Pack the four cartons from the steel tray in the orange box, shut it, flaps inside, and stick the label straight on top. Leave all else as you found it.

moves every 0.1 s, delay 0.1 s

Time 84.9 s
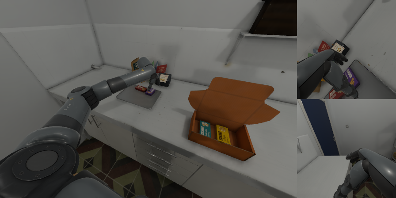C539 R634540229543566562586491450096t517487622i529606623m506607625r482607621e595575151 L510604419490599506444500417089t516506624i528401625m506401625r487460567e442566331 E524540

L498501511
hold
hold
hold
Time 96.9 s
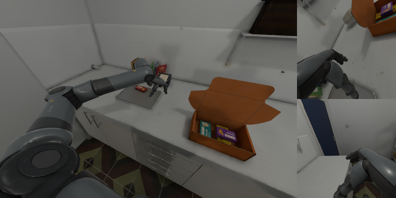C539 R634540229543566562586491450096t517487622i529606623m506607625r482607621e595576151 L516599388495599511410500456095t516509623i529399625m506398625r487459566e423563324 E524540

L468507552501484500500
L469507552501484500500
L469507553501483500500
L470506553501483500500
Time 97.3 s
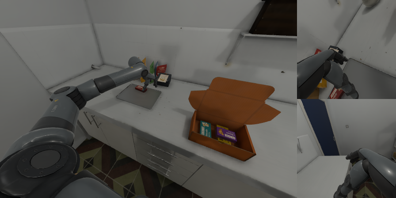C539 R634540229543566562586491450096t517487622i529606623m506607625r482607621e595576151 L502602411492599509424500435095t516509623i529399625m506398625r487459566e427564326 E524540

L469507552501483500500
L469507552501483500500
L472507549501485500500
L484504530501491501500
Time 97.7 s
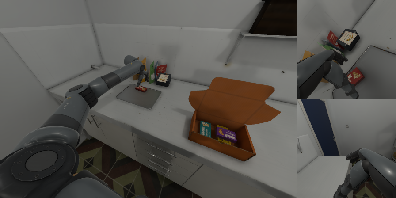C539 R634540229543566562586491450096t517487622i529606623m506607625r482607621e595575151 L488605433491599507442500419095t516509623i529399625m506398625r487459566e440564330 E524540

L495501510501497501500
hold
hold
hold
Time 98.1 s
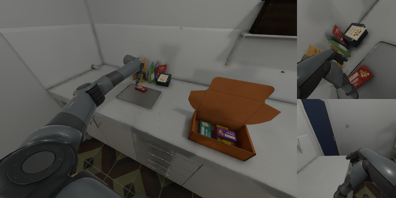C539 R634540229543566562586491450096t517487622i529606623m506607625r482607621e595576151 L487605436490599507444500417094t516509623i529399625m506398625r487459566e443563331 E524540

hold
hold
L501500500
L501500500
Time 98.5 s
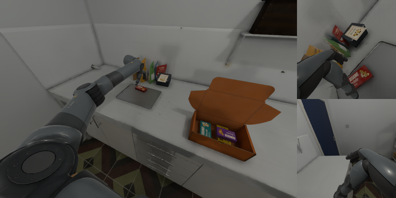C539 R634540229543566562586491450096t517487622i529606623m506607625r482607621e595575151 L487605436490599507444500417094t516509623i529399625m506398625r487459566e443563331 E524540

hold
hold
L500505500t500498501i500501500m500502500
L500510500t500495501i500503500m500507500
L500513500i500503500m500509500
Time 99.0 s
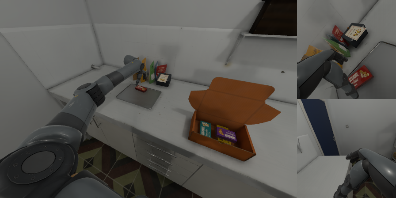C539 R634540229543566562586491450096t517487622i529606623m506607625r482607621e595575151 L487607436490599507444500417091t517508623i528401626m506399625r487459566e443564331 E524540

L500513501i500500499m500504500
L500513501t500497500i500497498m500503500
L500513500t500496500i500496498e500502500
L500514500t500496500i501491498
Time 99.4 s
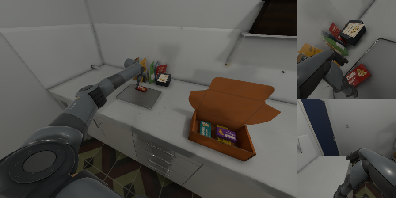C539 R634540229543566562586491450096t517487622i529606623m506607625r482607621e595575151 L487613436490599507444500417080t517503624i528406627m506405625r487459566e444566331 E524540

L499515500i501494498
L500517500i501494498
L500517500i500500499
L500510500i500499499
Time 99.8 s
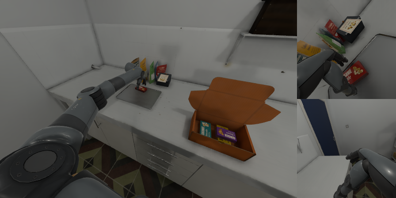C539 R634540229543566562586491450096t517487622i529606623m506607625r482607621e595575151 L487619436490599507444500417078t517500624i528403626m506406625r487459566e445569331 E524540

Li500498499
Li500497498
Li500496498
Li501492498
L500500500t500495500i501494498m500502499r500500499
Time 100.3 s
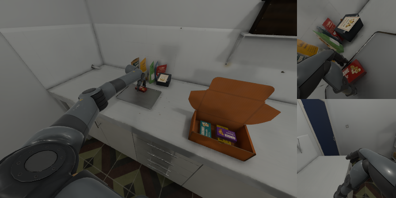C539 R634540229543566562586491450096t517487622i529606623m506607625r482607621e595576151 L487621436490599507444500417077t517500624i528405627m506406625r487459566e445569331 E524540

Lt500500499i500497498m500501500r500500501
L499499500t500501500i500500499
Li500499498m500499500
hold
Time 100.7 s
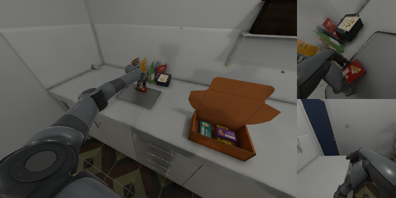C539 R634540229543566562586491450096t517487622i529606623m506607625r482607621e595576151 L487621436490599507444500417077t517499624i528404627m506407625r487459567e445569330 E524540

hold
Li500502499
Lt500496500i500505500m500505500
Li499506500
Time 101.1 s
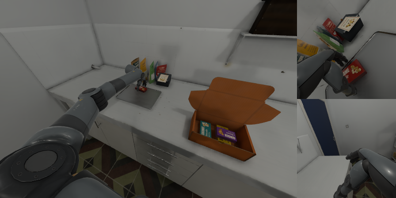C539 R634540229543566562586491450096t517487622i529606623m506607625r482607621e595575151 L487621436490599507444500417076t517499624i528406625m506408625r487459567e445569330 E524540

Li499506500m500505500
Lt500496500i499505500m500505500
Li499506500m500505500
Lt500496500i499505500m500505500
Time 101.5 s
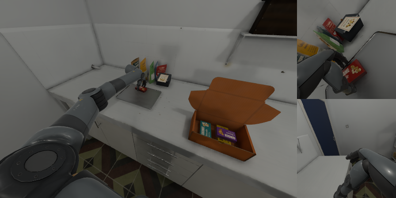C539 R634540229543566562586491450096t517487622i529606623m506607625r482607621e595575151 L487621436490599507444500417064t517494624i527413625m506415625r487459567e445569330 E524540

Lt500497500i499505500m500505500
Lt500497500i500505500m500505500
Lt500497500i500505500m500505500
Lt500496500i500505500m500505500
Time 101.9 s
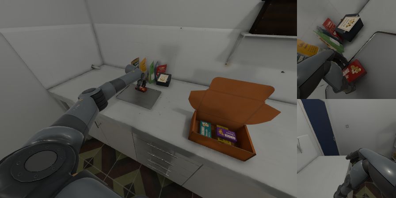C539 R634540229543566562586491450096t517487622i529606623m506607625r482607621e595575151 L487621436490599507444500417054t517491624i527419625m506421625r487459567e445569330 E524540

Lt500496500i500505500m500505500
Lt500496500i500505500m500505500
Lt500496500i500505500m500505500
Lt500501500i500501500m500500499
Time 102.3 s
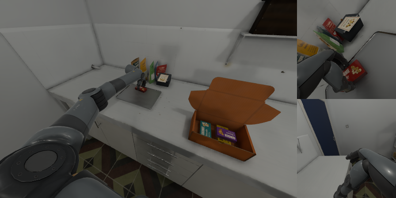C539 R634540229543566562586491450096t517487622i529606623m506607625r482607621e595576151 L487621436490599507444500417046t517488624i526425625m506426625r487459567e445569330 E524540

Lt500496500i500501500m500501500r500500499
Lt500491499i500502500m500503499r500500497
Lt501488499i500504499m500505499
Lr500500497
Lt501489499i499507499m500507499r500500497
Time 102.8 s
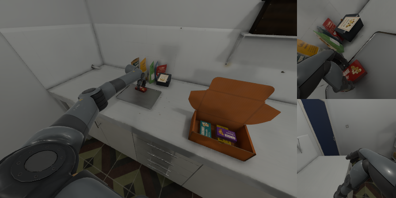C539 R634540229543566562586491450096t517487622i529606623m506607625r482607621e595576151 L487621436490599507444500417044t517486624i526424624m506426624r487459564e445569331 E524540

Lr500500497
Lt501493499i500505499m500505499r500500497
Lm500504499r500500497
hold
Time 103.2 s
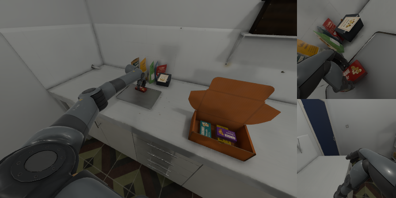C539 R634540229543566562586491450096t517487622i529606623m506607625r482607621e595576151 L487621437490599507444500417043t517486623i526425624m506427624r487459560e445569331 E524540

L500498499
L500491499
L499481499t500494500m500503500r500499501
L500467500t500495500i500503501m500503500
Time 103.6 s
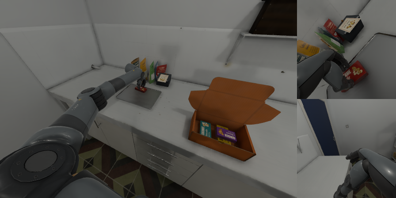C539 R634540229543566562586491450096t517487622i529606623m506607625r482607621e595575151 L487617436490599507444500417033t518480623i526429623m506431624r487459559e443567330 E524540

L500468500t500495500i500504501m500504500r500499500
L500483499t499498501i500501501m500503501r500501507
Lt499497501i500504501m500504501
Lt500497500i500504500m500504500
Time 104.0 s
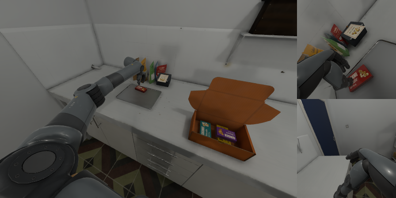C539 R634540229543566562586491450096t517487622i529606623m506607625r482607621e595576151 L487608436490599507444500417026t517476624i525432625m506434625r487460565e442564331 E524540

L500501501t500495500i499506500m500505500
Lt500495500i499507500m500505500
Lt500496500m500505500
Lt500495500i499506500m500505500
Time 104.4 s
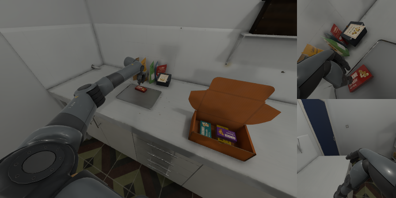C539 R634540229543566562586491450096t517487622i529606623m506607625r482607621e595576151 L487608436490599507444500417014t517470624i525440625m506441625r487460567e443564331 E524540

Lt500495500i499507500m500505500
Lt500495500i499507500m500505500
Lt500495500i499506499m500505500
Lt500499500i500499499m500497500
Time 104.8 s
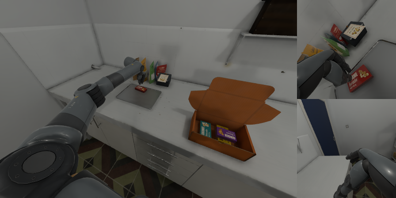C539 R634540229543566562586491450096t517487622i529606623m506607625r482607621e595575151 L487608436490599507444500417001t517465624i524447625m506447625r487460567e443564331 E524540

L500502499t500506500i501487501m500490500
L500504498t500512500i502484501m500484500
L501505498t500516500i502483500m500482500
L501505498t500518500i502483499m500482500
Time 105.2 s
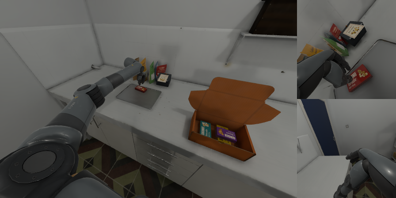C539 R634540229543566562586491450096t517487622i529606623m506607625r482607621e595575151 L487610436490599507444500417025t517474624i525433625m506432625r487460567e442565331 E524540

L501506498t500518500i502481499m500482500
L501506498t500513500m500487500
L501506498
L501506498
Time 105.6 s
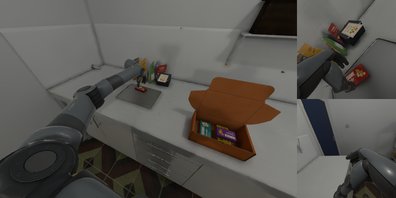C539 R634540229543566562586491450096t517487622i529606623m506607625r482607621e595576151 L487612435490599507444500417061t517492624i527415625m506414625r487460567e441566330 E524540

L501506498
L501506497
L501507498
L501508499
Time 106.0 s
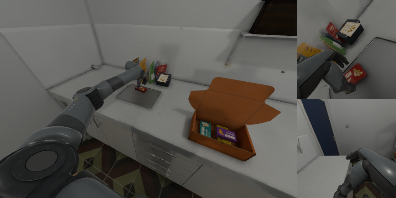C539 R634540229543566562586491450096t517487622i529606623m506607625r482607621e595576151 L488615434490599507444500417062t517493624i527414624m506413625r487460567e441568330 E524540

L501510499
L500511499
L500513499
L500514500
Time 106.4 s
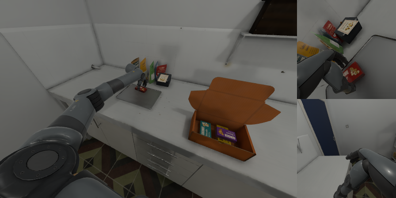C539 R634540229543566562586491450096t517487622i529606623m506607625r482607621e595576151 L488620433490599507444500417062t517493624i527414624m506413625r487460567e441570329 E524540

L500510500
hold
hold
hold
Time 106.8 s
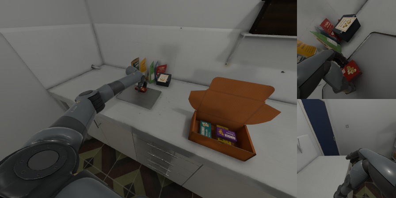C539 R634540229543566562586491450096t517487622i529606623m506607625r482607621e595576151 L488622433490599507444500417062t517493624i527414624m506413625r487460567e441571329 E524540

hold
Lt500499500i500502500m500502500
Lt500495500i499506500m500505500
hold
Li499505500m500505500
Lt500496500i500505500m500505500
Li500505500m500505500
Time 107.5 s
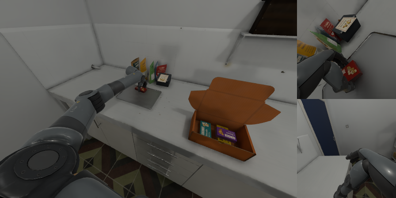C539 R634540229543566562586491450096t517487622i529606623m506607625r482607621e595575151 L488622433490599507444500417052t517488624i527420624m506419625r487460567e441571329 E524540

Lt500496500i500505500m500505500
Lt500501500i500499500m500506500
Lt500498499i500501500m500501499
Lt500493499i500502500m500502499r500500498
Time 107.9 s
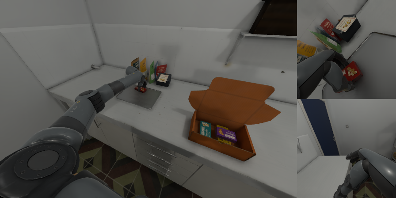C539 R634540229543566562586491450096t517487622i529606623m506607625r482607621e595576151 L488622433490599507444500417048t517488624i526423625m506424625r487460567e441571329 E524540

Lt501488499i500505500m500503499r500500497
hold
Lt501489499i499506499m500506499r500500497
Li499507499m500507499r500500497
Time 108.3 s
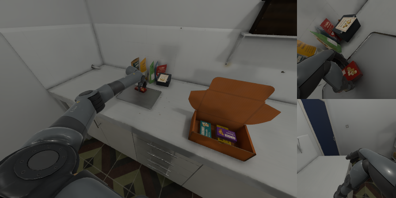C539 R634540229543566562586491450096t517487622i529606623m506607625r482607621e595576151 L488622433490599507444500417045t517485623i526423625m506423625r487460564e441571329 E524540

Lr500500497
Lr500500497
L500497500
L500492501r500499497
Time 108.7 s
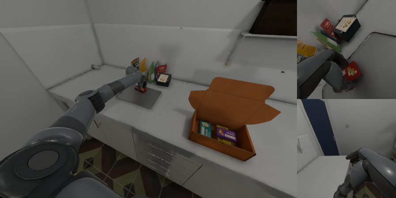C539 R634540229543566562586491450096t517487622i529606623m506607625r482607621e595575151 L488622433490599507444500417045t517486624i526424625m506424625r487460560e441571329 E524540

L501486501
L501482501
L500476500r500499498
L500472500
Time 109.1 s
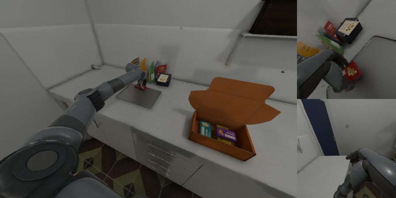C539 R634540229543566562586491450096t517487622i529606623m506607625r482607621e595575151 L488615434490599507444500417045t517486624i526424625m506424625r487458558e441568330 E524540

L500479500
hold
L500499500
hold
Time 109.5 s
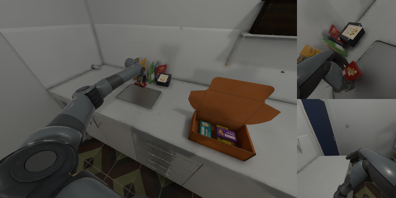C539 R634540229543566562586491450096t517487622i529606623m506607625r482607621e595575151 L488609434490599507444500417045t517486624i526424625m506424625r486458556e441566330 E524540

L501499499
L509493482500506500500
L520486461500513500500e468497492
L526481449500517500500
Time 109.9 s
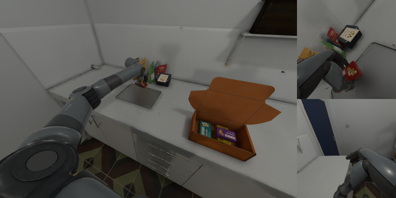C539 R634540229543566562586491450096t517487622i529606623m506607625r482607621e595575151 L493607426490599508437500423045t517486624i526424625m506424625r486458556e434566328 E524540

L527480446499519500500
L528481446499519500500
L529482447499519500500
L528482447499519500500
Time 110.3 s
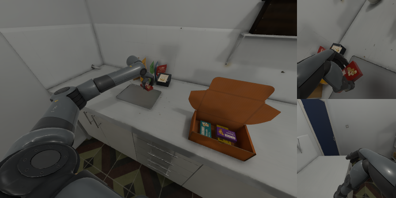C539 R634540229543566562586491450096t517487622i529606623m506607625r482607621e595575151 L505599403492599511418500443045t517486624i526424625m506424625r486458556e423564324 E524540

L528480447499519499500
L528481447499519500500e493491497
L528480447499518500500
L529481447499519500500
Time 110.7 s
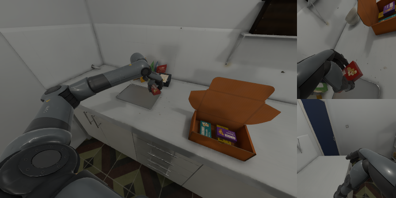C539 R634540229543566562586491450096t517487622i529606623m506607625r482607621e595575151 L517590380496599513405500468045t517486624i526424625m506424625r486458556e421560323 E524540

L529481447499519500500
L528481447499519500500
L529481447499518500500
L531485450499518500500
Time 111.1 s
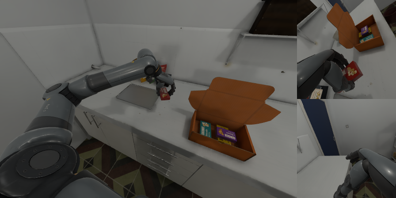C539 R634540229543566562586491450096t517487622i529606623m506607625r482607621e595575151 L529582358499599513400500495045t517486624i526424625m506424625r486458556e424559325 E524540

L534490455499517500500
L540498462499515500500
L544505468499514500500e537504512
L549512474500513499500e541507510
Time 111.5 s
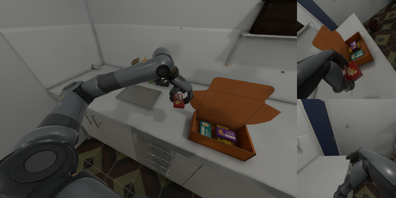C539 R634540229543566562586491450096t517487622i529606623m506607625r482607621e595575151 L546581340501599512402499518045t517486624i526424625m506424625r486458556e438561330 E524540

L553518479500512499500e548507508
L554521481500511500500
L554522482500510500500
L549524484500509499500
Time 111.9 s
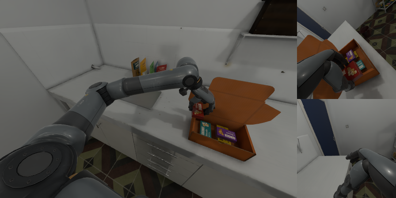C539 R634540229543566562586491450096t517487622i529606623m506607625r482607621e595575151 L569590332503599511406499535045t517486624i526424625m506424625r486458556e460564332 E524540

L540526487500508499500
L527531492500505499500
L514537496500503499500
L505540499
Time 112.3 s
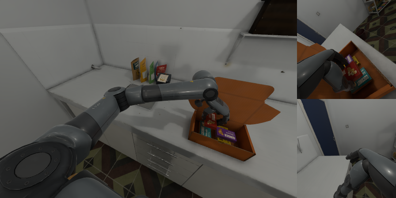C539 R634541229543566562586491450096t517487622i529606623m506607625r482607621e594575151 L582603327504599510410499543045t517486624i526424625m506424625r486458556e471569330 E524540

L501537501501500499500
L499529501
L499519500
L500509500
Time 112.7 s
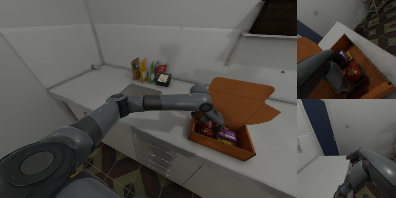C539 R634540229543566562586491450096t517487622i529606623m506607625r482607621e595576151 L582616327505599511410500543045t517486624i526424625m506424625r486458556e471575328 E524540

hold
hold
L500499500t500491499i500505499m500505498r500499500
L500498500t500496500i500502500m500502500
L500496500t500501500i500499500m500499500r500501500
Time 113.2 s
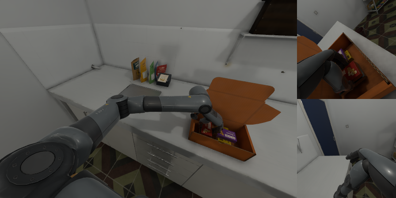C539 R634540229543566562586491450096t517487622i529606623m506607625r482607621e595576151 L582616327505599511410500543045t517486624i526424625m506424625r486457556e471576328 E524540

L500494500t500501500r500501500
L500490500t500501500i500498500m500498500
L500484500t500502500i500498500m500498500
L500472499t500504500i500495500m500495500r500500501e501485504
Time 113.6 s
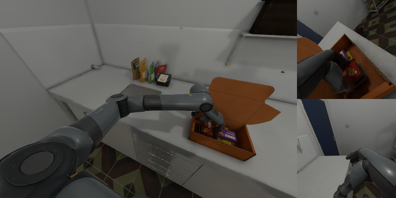C539 R634540229543566562586491450096t517487622i529606623m506607625r482607621e595576151 L582612327505599511410500543050t517488624i526422625m506422625r487458556e471574329 E524540

L499462499t500504500i501493500m500493500r500501505e502480505
L498456497e502478505
L497455493t500501500r500501505
L495455488r500501505
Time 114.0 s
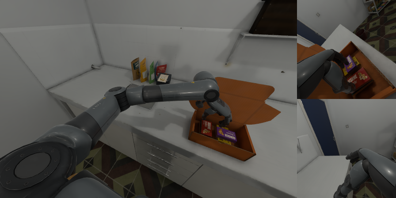C539 R634540229543566562586491450096t517487622i529606623m506607625r482607621e595575151 L582594326505599511410500543060t517492624i527416625m506415625r487459561e471565331 E524540

L493460486r500501505
L494476490m500500499
L498492496
hold
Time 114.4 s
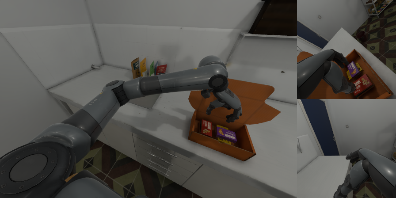C539 R634540229543566562586491450096t517487622i529606623m506607625r482607621e595575151 L580583322505599512410500543060t517492624i527415625m506415624r487460566e471560332 E524540

hold
hold
hold
B496500500
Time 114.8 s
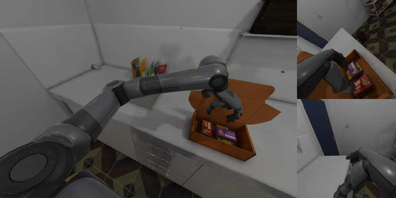C539 R634540229543566562586491450096t517487622i529606623m506607625r482607621e595575151 L580583322505599511410500543060t517492624i527415625m506415624r487460566e471560332 E524540

B484500500
L499499499 B468500500
B455500499
B449500499
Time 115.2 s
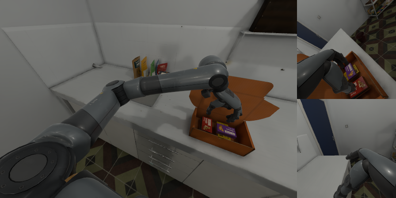C539 R634540229543566562586491450096t517487622i529606623m506607625r482607621e594575150 L579583322505599511410500543060t517492624i527415625m506415624r487460566e471560330 E524540

B451500499
B459500500
L502503505499500500500 B473500500
B489500500
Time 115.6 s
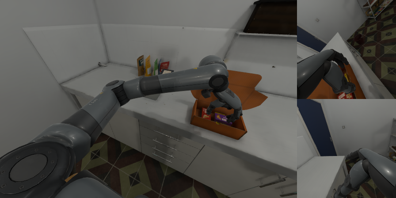C539 R634540230543565562586491450096t517487622i529606623m506607625r482607621e595576152 L580583322505599512410500543060t517492624i527415625m506415624r487460566e472561333 E524540

hold
hold
hold
hold
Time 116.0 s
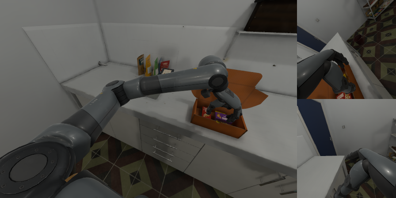C539 R634540229543566562586491450096t517487622i529606623m506607625r482607621e594575150 L580583322505599511410500543060t517492624i527415625m506415624r487460566e471560331 E524540

hold
E490498
E465495
E431491
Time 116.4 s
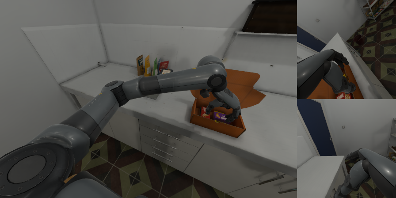C538 R633540235540566564588491454096t517487622i529606623m506607625r482607621e598576155 L575583325505599511408500539060t517492624i527415625m506415624r487460566e467561330 E522539

E400487
E383485
E383485
E402487
